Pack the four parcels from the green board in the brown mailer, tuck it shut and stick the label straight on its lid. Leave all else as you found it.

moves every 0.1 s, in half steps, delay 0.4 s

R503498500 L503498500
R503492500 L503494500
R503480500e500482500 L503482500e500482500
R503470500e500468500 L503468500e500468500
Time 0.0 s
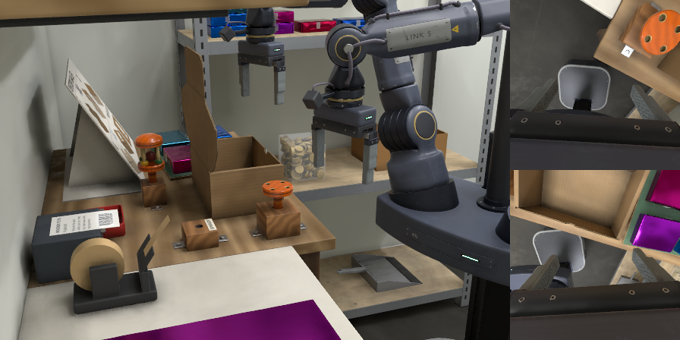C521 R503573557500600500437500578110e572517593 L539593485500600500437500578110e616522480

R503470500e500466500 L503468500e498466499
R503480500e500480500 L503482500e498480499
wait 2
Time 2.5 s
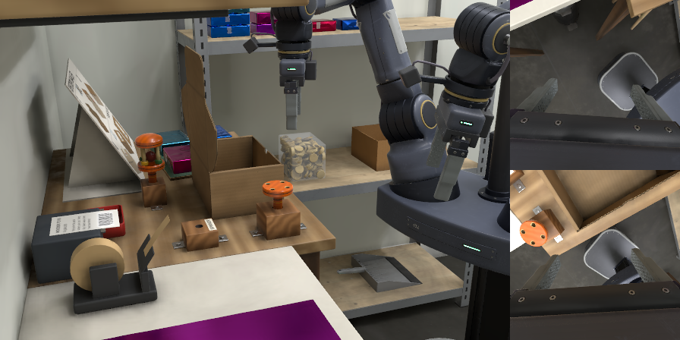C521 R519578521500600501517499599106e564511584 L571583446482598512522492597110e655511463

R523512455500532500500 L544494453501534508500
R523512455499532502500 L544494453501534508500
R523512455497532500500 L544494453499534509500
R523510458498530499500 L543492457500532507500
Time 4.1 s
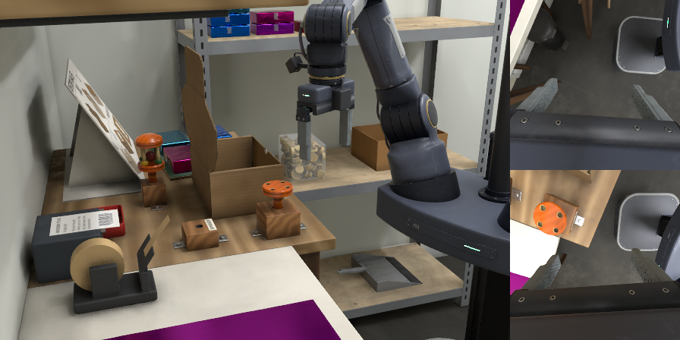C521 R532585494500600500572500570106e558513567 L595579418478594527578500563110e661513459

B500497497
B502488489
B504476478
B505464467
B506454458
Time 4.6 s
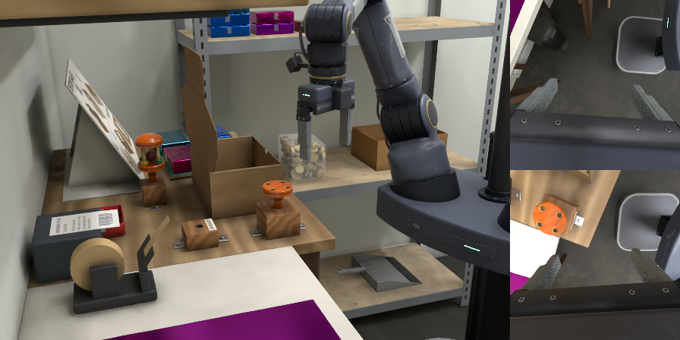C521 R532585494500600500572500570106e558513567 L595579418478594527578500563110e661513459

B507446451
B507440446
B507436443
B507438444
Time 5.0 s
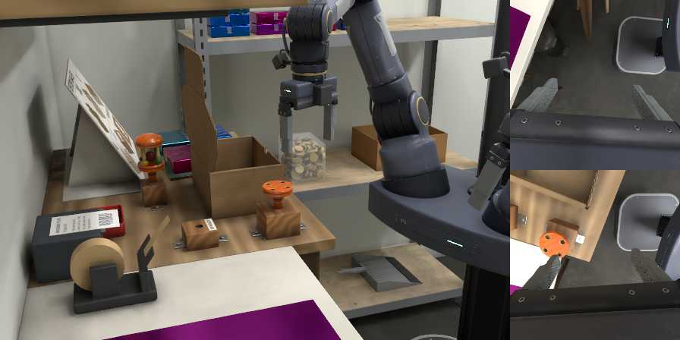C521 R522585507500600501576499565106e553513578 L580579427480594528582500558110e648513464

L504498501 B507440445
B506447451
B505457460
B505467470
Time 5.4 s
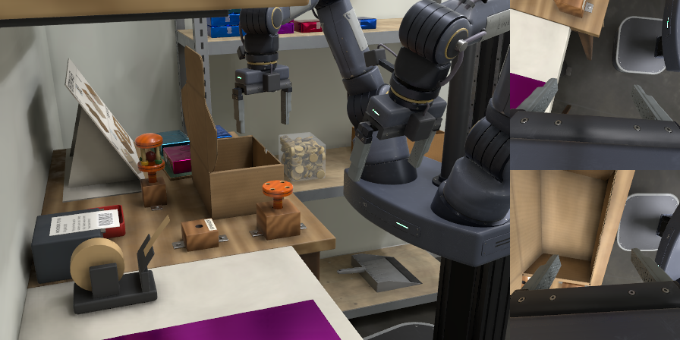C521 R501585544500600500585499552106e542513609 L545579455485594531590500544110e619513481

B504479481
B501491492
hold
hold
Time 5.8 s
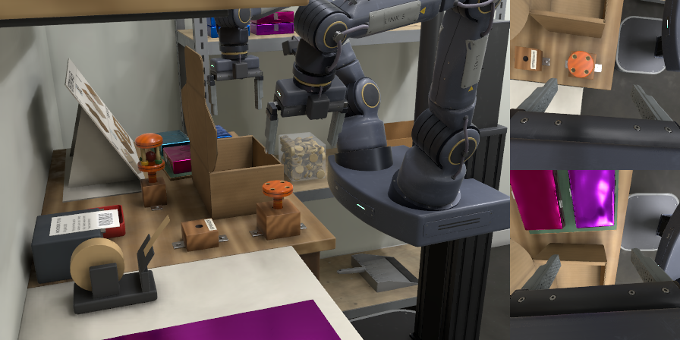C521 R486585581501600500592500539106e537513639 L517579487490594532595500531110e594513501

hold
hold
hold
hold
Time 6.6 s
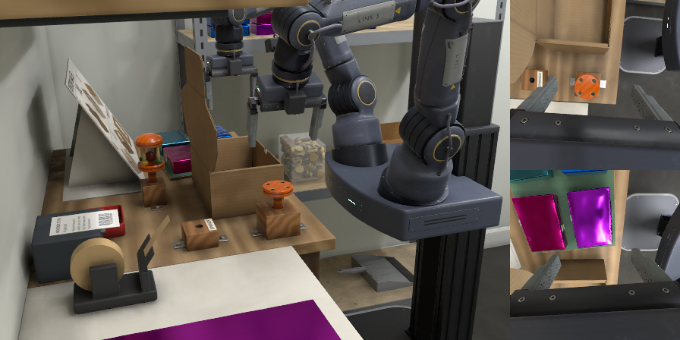C521 R484585589500600500593500536106e536513646 L512579494491594533596500527110e588513506

R502578497
R503560500
R502550501
R502542501
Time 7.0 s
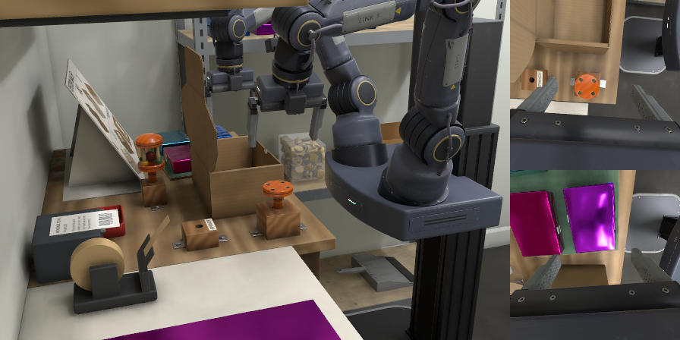C521 R484597588501600501593499537106e533514644 L512579494491594533596500527110e588513506

R502524501
hold
hold
R502498501500500500464
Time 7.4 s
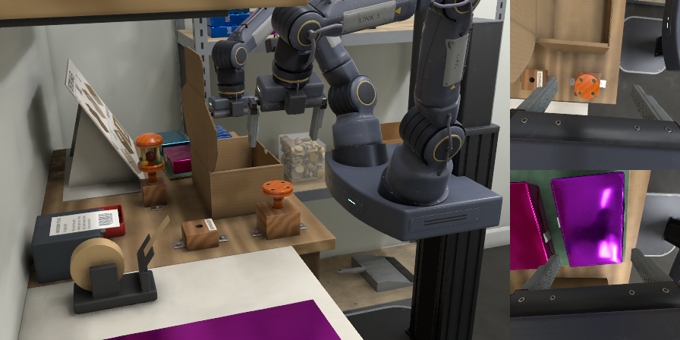C521 R484610587500600500592500538106e528516641 L512579494491594533596500527110e588513506

hold
hold
hold
hold
hold
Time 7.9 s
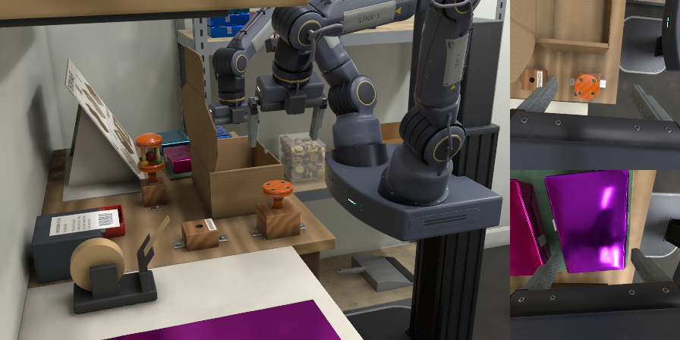C521 R484615587500600500592500538106e527517640 L512579494491594533596500527110e588513506

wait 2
R502470501500496500500
R503444502500490500500
R509434501499480502500
R516434499500470500500
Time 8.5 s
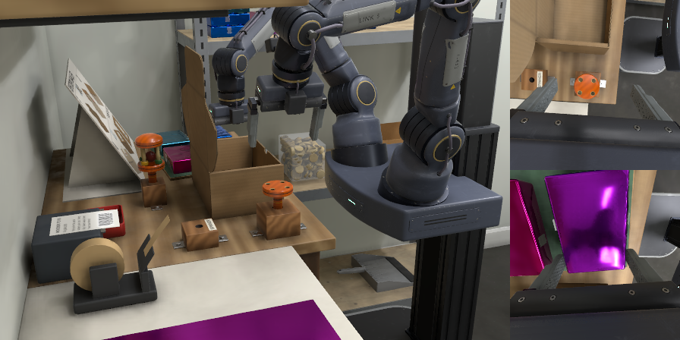C521 R484615587500600500592500538091e527517640 L512579494491594533596500527110e588513506

R522438496500464500500
R526440494500464500500
R530446489500464500500
R531450481500464500500
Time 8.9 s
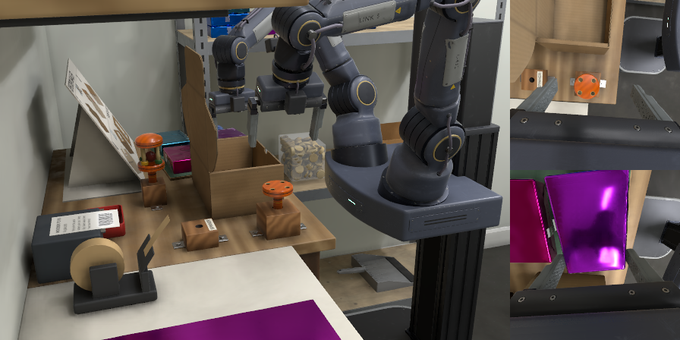C521 R484606587500600500589500545091e531515642 L512579494491594533596500527110e588513506

R530458475501464498500
R528464468501464498500
R526470460500464500500
R524474453500464500500
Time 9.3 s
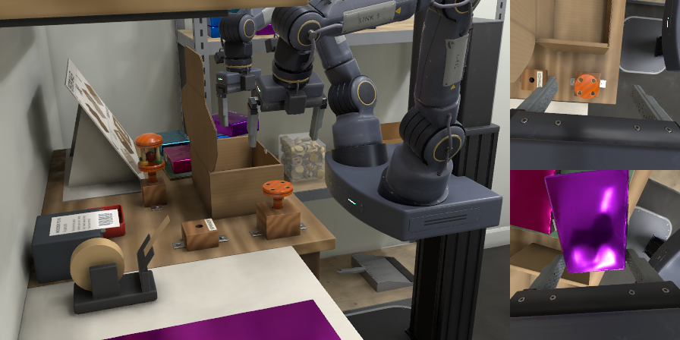C521 R490593586500600500574501568091e536513646 L512579494491594533596500527110e588513506

R520480448500464500500
R517486443500466500500
R513490438499466502500e469514461
R510496435499466502500
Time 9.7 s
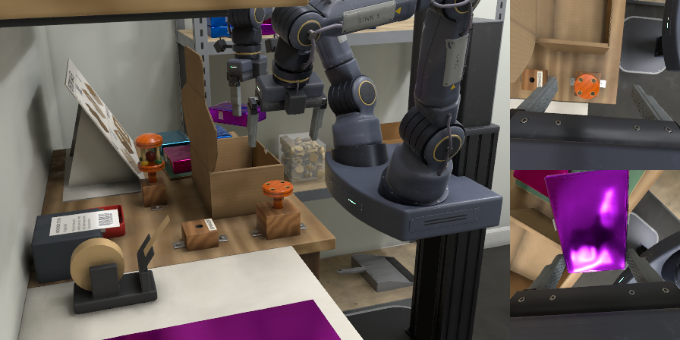C521 R495585578500600500552500585091e536512644 L512579494491594533596500527110e588513506

R506500430500464500500
R504504426500464500500
R502508422499464502500
R498510424499464502500
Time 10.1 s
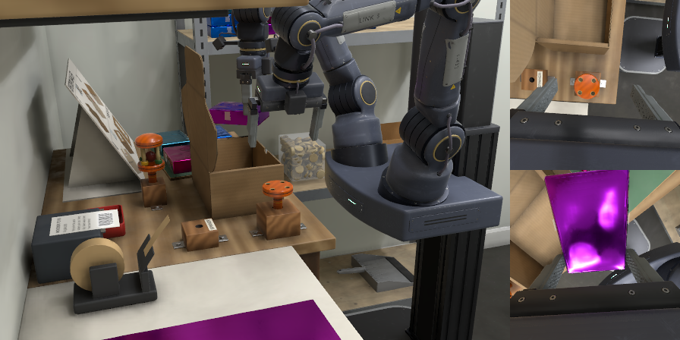C521 R499582566500600500528500596091e531514636 L512579494491594533596500527110e588513506

R496512420498464499500
R494514419498466499500
R497514429499472502500
R497510446499478502500
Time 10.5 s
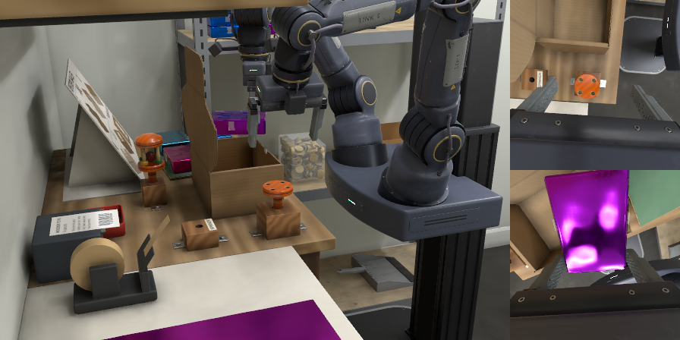C521 R499583549500600501501499600091e525519623 L512579494491594533596500527110e588513506

R499504470499486502500
hold
R500498503
hold
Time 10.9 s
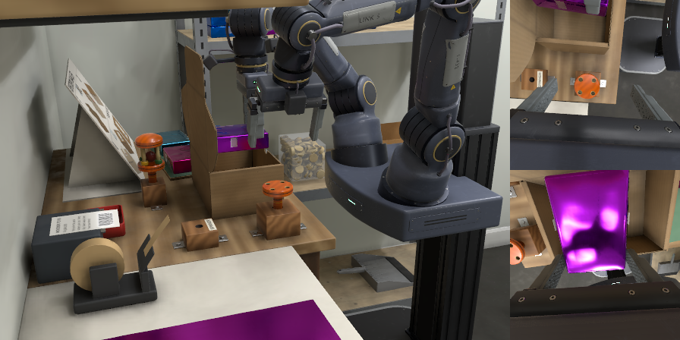C521 R498586532501600501476500597091e520527607 L512579494491594533596500527110e588513506

hold
hold
hold
R500498503
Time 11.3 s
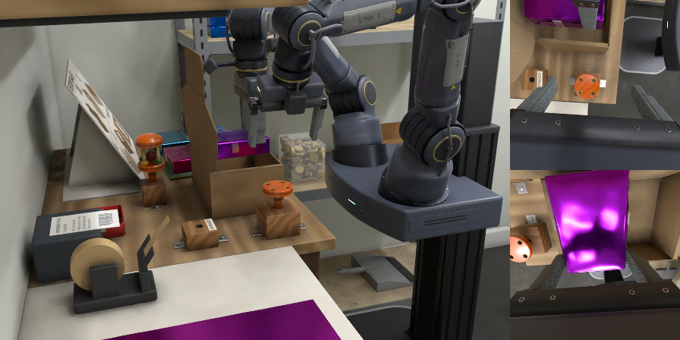C521 R497587528500600500470500595091e520529603 L512579494491594533596500527110e588513506

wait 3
R501516508500502500500
R502538511499504502500
R500556507
R500564503
R500570503e480518498
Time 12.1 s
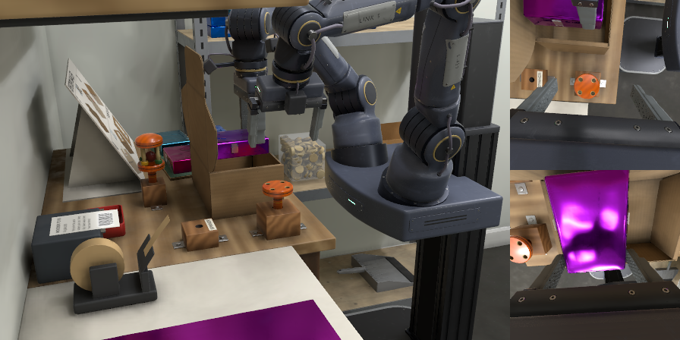C521 R497587528500600500471500596091e520529603 L512579494491594533596500527110e588513506

R503568502
R503558502498500499500
R502548504
R500538503
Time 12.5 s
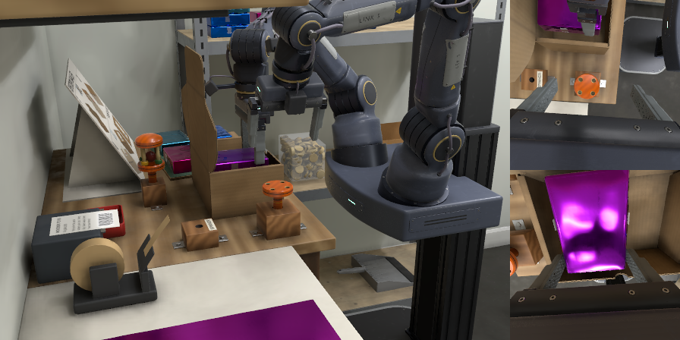C521 R497598529499600500472500596091e518530604 L512579494491594533596500527110e588513506

R502528501500500500510
R502516501500500500504
hold
hold
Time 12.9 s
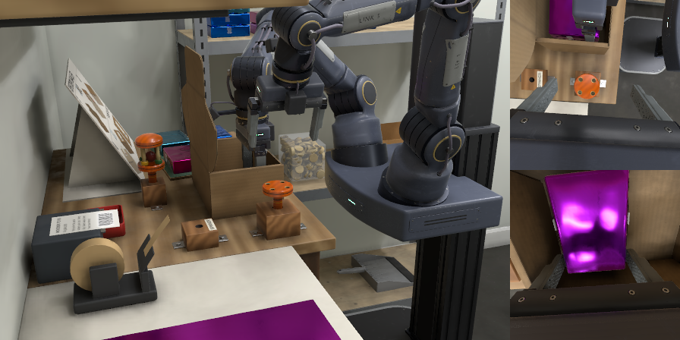C521 R497613529500600500472500596091e515534604 L512579494491594533596500527110e588513506

hold
hold
hold
hold
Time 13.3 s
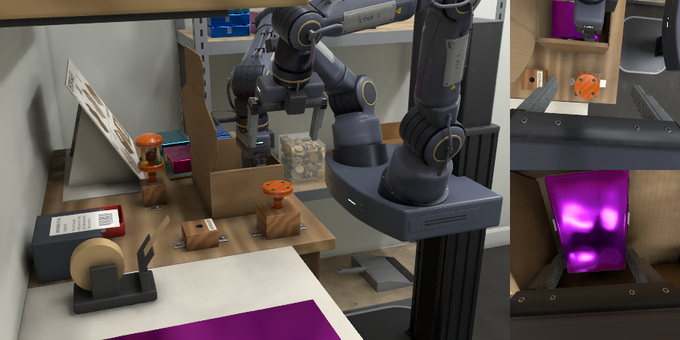C521 R497616529500600500472500596099e514535603 L512579494491594533596500527110e588513506

R502466504
R502432504
R502410501
R498406506500496500511
R492412524500482500500
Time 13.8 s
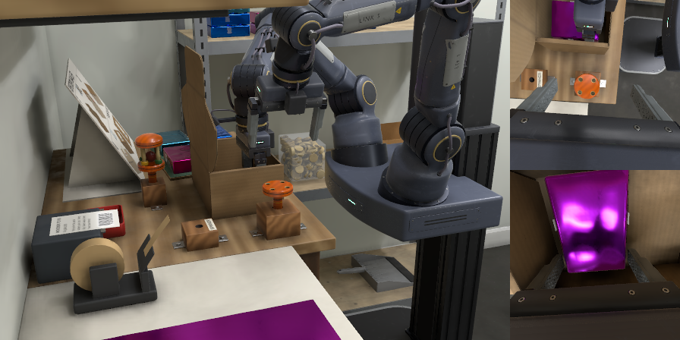C521 R497615529500600500472500596095e514535603 L512579494491594533596500527110e588513506

R483430544500470500500
R470440565500466500500e492484556
R465448579500464500500e489484566
R461454588500462500500e493484571
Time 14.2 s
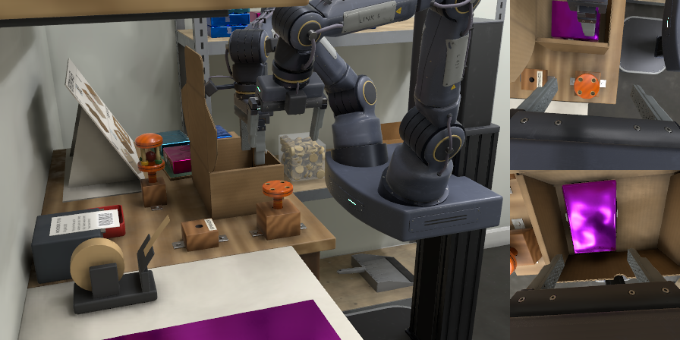C521 R497596530500600500469501595098e518530605 L512579494491594533596500527110e588513506

R461460588502464501500e496486566
R457464590502464501500
R458470588500464500500
R454474588500464500500
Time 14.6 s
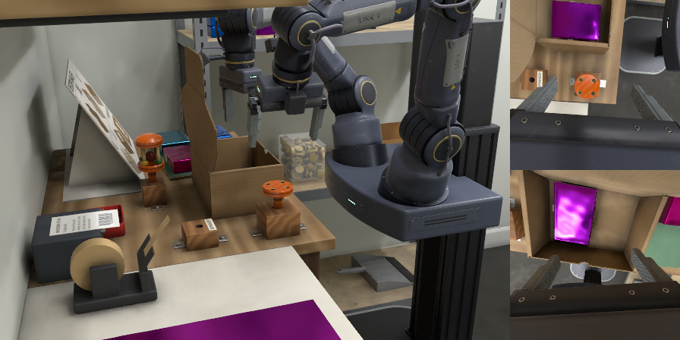C521 R490584544500600499445501584106e517526617 L512579494491594533596500527110e588513506

R456480582500464500500
R458486576501464498500
R457490573502464501500
R455496566502464501500
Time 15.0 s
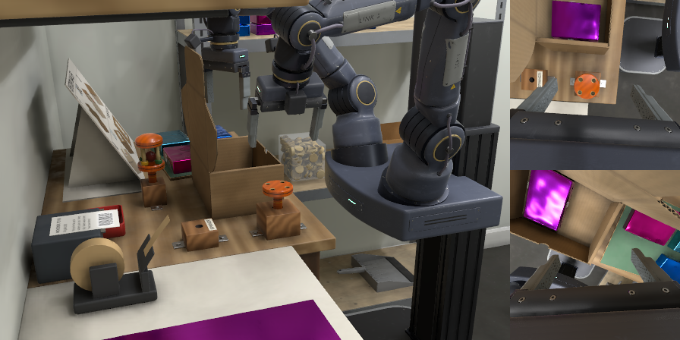C521 R481577564500600499425501566106e517523632 L512579494491594533596500527110e588513506

R457502560500462500500
R459512550500464500500
R460518545502464501500
R461524536500464500500
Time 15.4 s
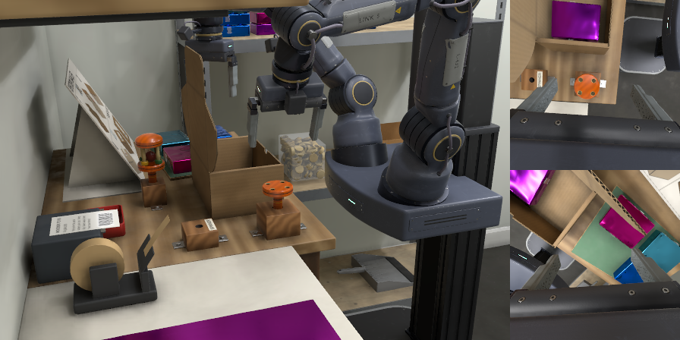C521 R471574579500600500410500543106e518523642 L512579494491594533596500527110e588513506

R463530527500464500500
R467538518500464500500
R470542511500464500500e471528506
R472544505500464503500e470530503
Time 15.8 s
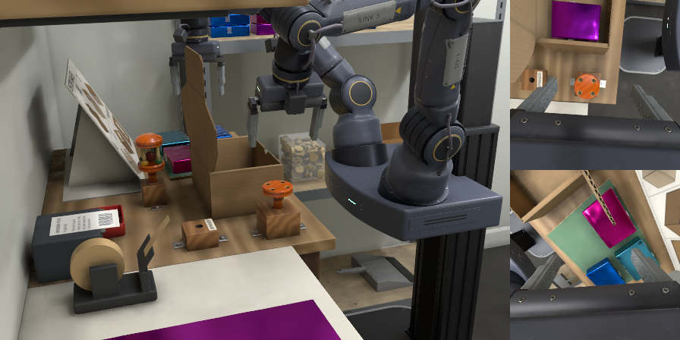C521 R462577590501600500401501517106e516525647 L512579494491594533596500527110e588513506

R474544501499464502500
R478542499500466500500
R482536497500470500500
R490522497
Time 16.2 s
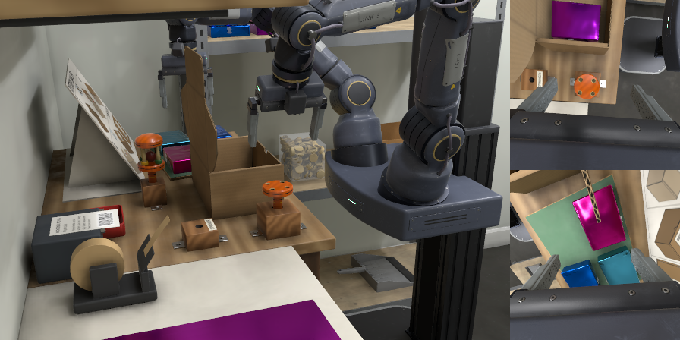C521 R454586593501600500401501489106e510530649 L512579494491594533596500527110e588513506

R497506500499496502500
hold
hold
hold
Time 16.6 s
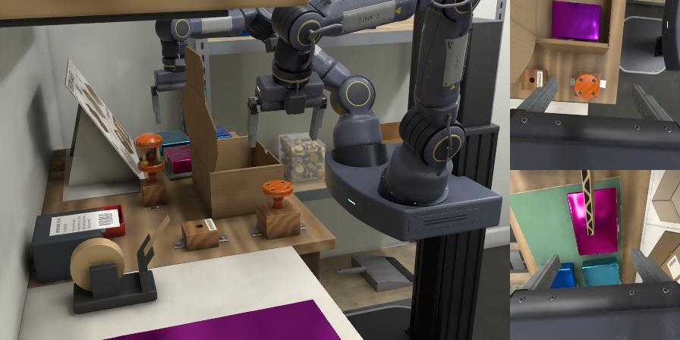C521 R450594593501600500406501466106e505536648 L512579494491594533596500527110e588513506

hold
R503498500
hold
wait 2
R499530509502498501500
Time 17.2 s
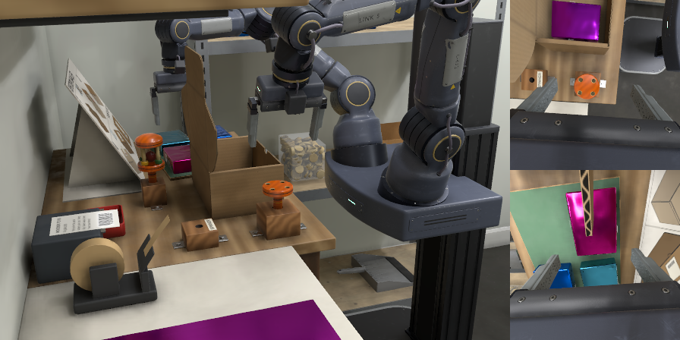C521 R449595593500600500406500466106e505536648 L512579494491594533596500527110e588513506

R497562515
R497570515
R497562510
R500554507
R500546503
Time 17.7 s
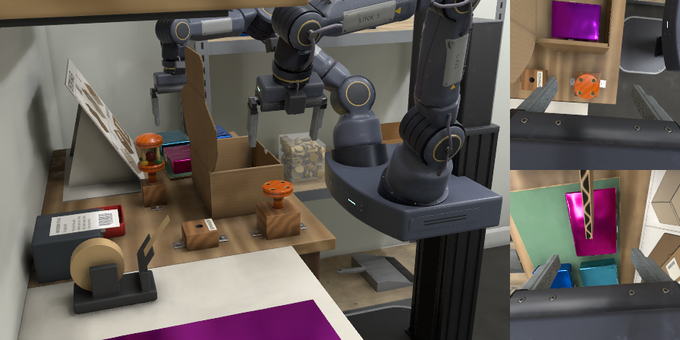C521 R449597593500600500406500465106e505536649 L512579494491594533596500527110e588513506

R502526501
hold
hold
R502498501500498500464
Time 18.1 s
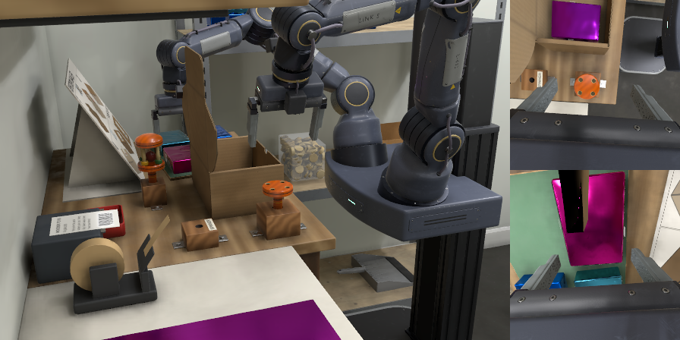C521 R448611595500600500406500465106e502540651 L512579494491594533596500527110e588513506

hold
R503498500500500500500
hold
R502498501
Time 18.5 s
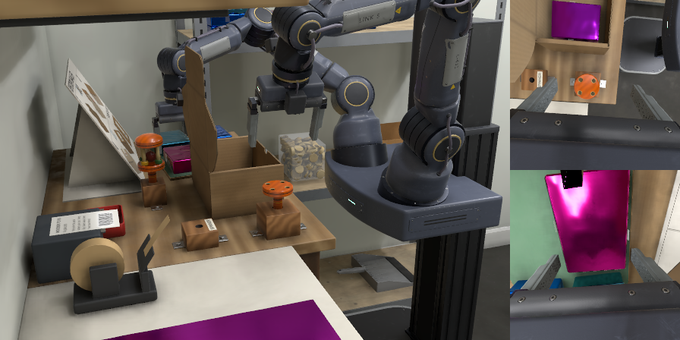C521 R448615596500600500406500465106e502541651 L512579494491594533596500527110e588513506

hold
hold
hold
R503470502500504500500
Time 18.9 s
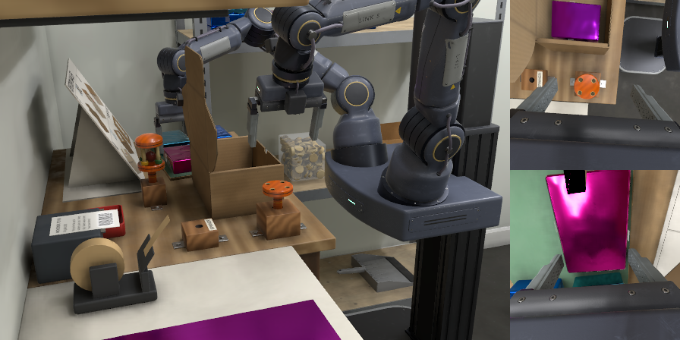C521 R448615595500600500407500464092e502541651 L512579494491594533596500527110e588513506

R505442504502510501500
R515434506502520501500
R527444514503532502500
R536452519503536502500e531468515
R543456519503536502500
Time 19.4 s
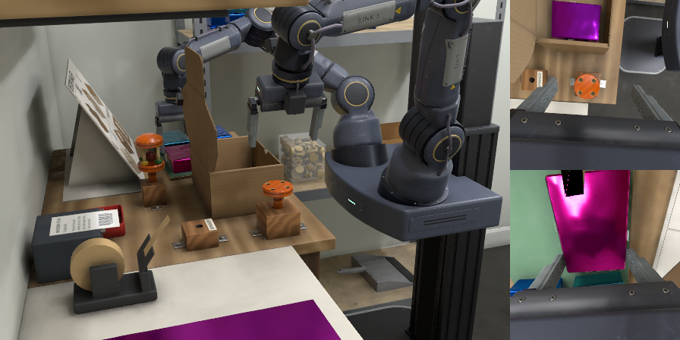C521 R448613596500600501406501465091e502540651 L512579494491594533596500527110e588513506

R550462519504536501500
R555464515504536501500
R559466511504536501500
R564468507504536501500
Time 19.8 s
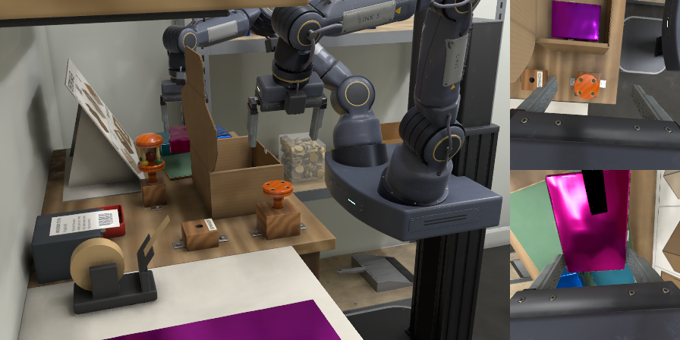C521 R453600598499600503401499486091e509533652 L512579494491594533596500527110e588513506

R568468498503536502500
R567470486503536502500
R566472476504536501500
R565474465504536501500
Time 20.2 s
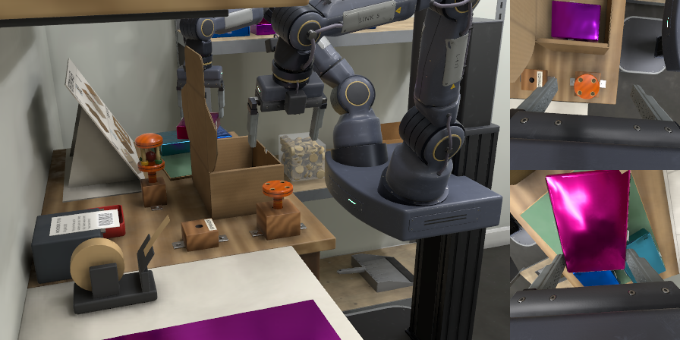C521 R465593601499600506401498513091e518525655 L512579494491594533596500527110e588513506

R561476453504536501500
R556480447503536500500
R545484441502536501500
R536488437503536502500
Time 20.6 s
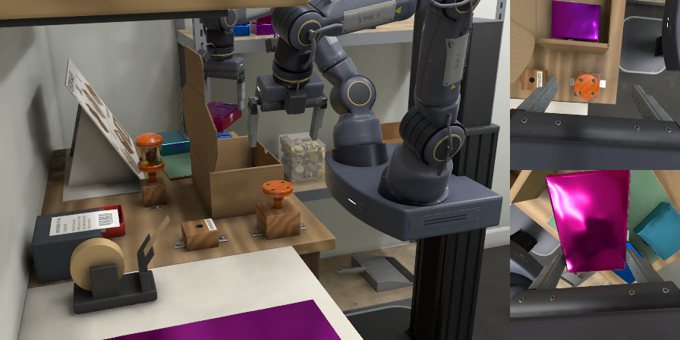C521 R479587598499600510408495539091e527519654 L512579494491594533596500527110e588513506

R525492434503536502500
R514496433503536502500e471516445
R506498430503536502500
R499500430503536502500
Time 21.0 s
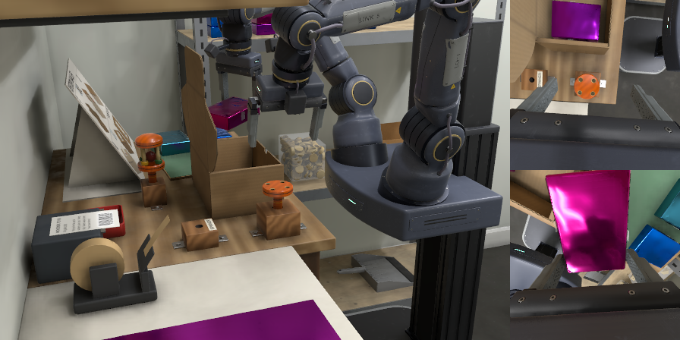C521 R490582587501599513423493563091e527517648 L512579494491594533596500527110e588513506

R495502425503536502500
R492504423503534502500
R490506431502530501500
R491504444500522503500
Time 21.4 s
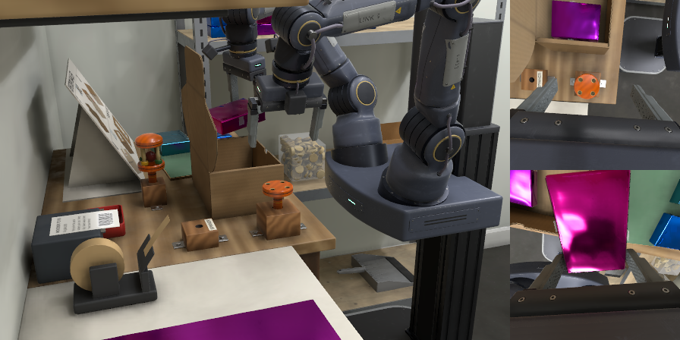C521 R493581572504599515443490581091e522520635 L512579494491594533596500527110e588513506

R495502469500512503500
R499500492
hold
hold
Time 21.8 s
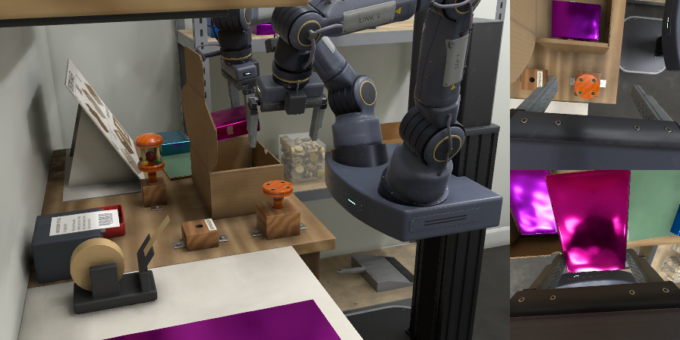C521 R492582557507598517463487592091e517525618 L512579494491594533596500527110e588513506

hold
hold
hold
hold
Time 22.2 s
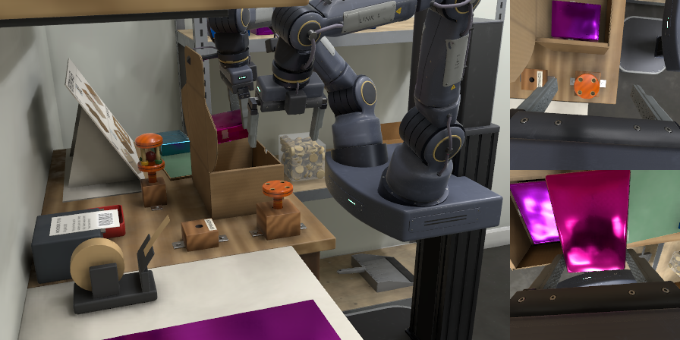C521 R491583551507598517471486595091e517527613 L512579494491594533596500527110e588513506

R499528504
R499558504
R500574503
R502578501e479518502
R502570501497502500500
R502552501494502501500
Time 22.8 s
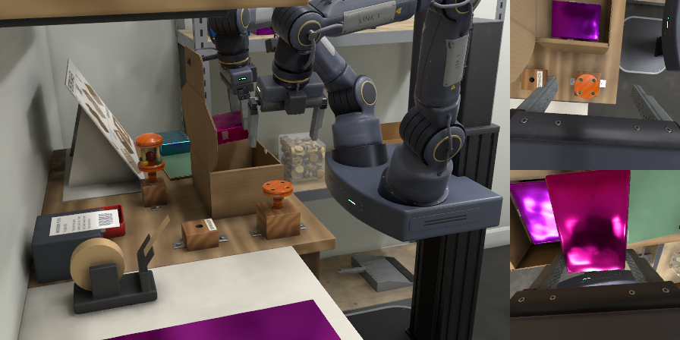C521 R490585551507598517470486594091e516528614 L512579494491594533596500527110e588513506

R504540498490502497500
R504534495486502495500
R504534495484502496500
R504532495485500497510
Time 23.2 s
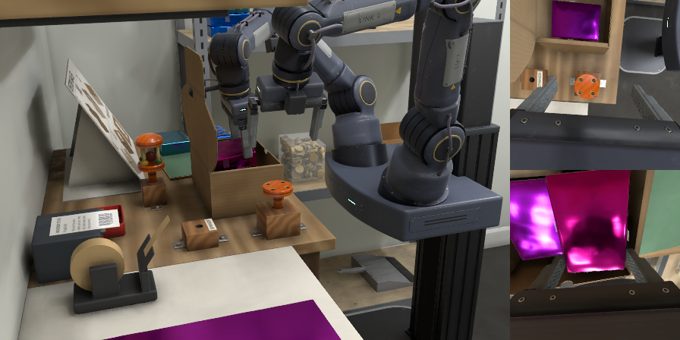C521 R490602551507598517471486595091e513531614 L512579494491594533596500527110e588513506

R502516497491500499504
hold
R502498501
hold
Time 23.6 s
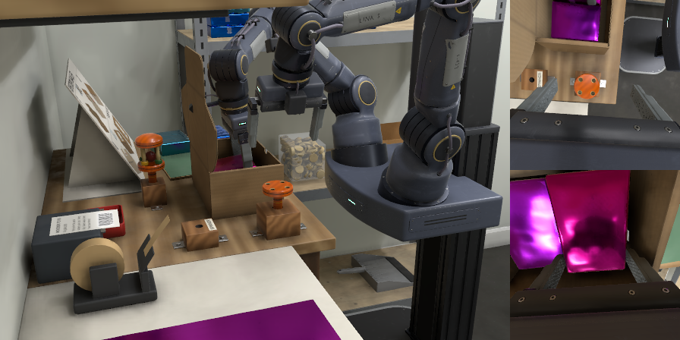C521 R491611550510599507472496596091e510532617 L512579494491594533596500527110e588513506

hold
hold
hold
R500466503
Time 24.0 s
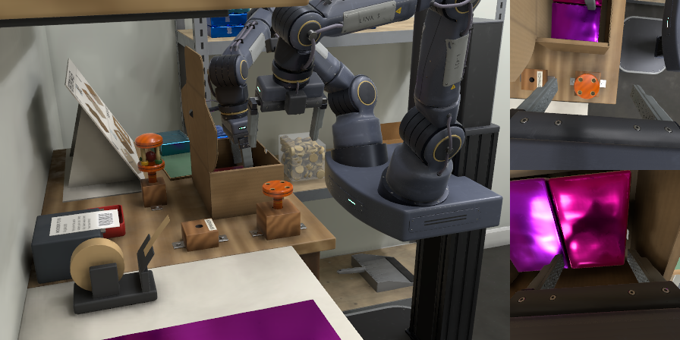C521 R491613549511599503472500596095e509533618 L512579494491594533596500527110e588513506

R500434503
R502414504500504500500
R501418506500510500511
R497430518499520502500
R491446536500530503500e514480532
R487464552502536501500
